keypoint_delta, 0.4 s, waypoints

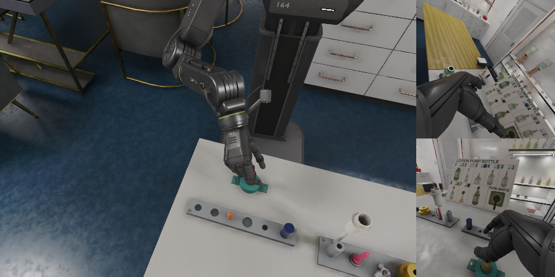R 115 549 298, 56 79 -25, -30 -9 -95, 19, tips 13 17 104, 13 62 105, 5 37 62, -8 34 56, -18 33 50. L 394 234 276, -67 32 -67, -74 -35 57, 81, tips 13 10 103, 18 -89 104, 3 -89 105, -11 -90 102, -24 -88 86. Base. Camera 640, 0 81 58, 100 0 0

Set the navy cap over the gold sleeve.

R553513407518485504508493497t500500500i500500500m500500499r500501500l500500499 L501501499
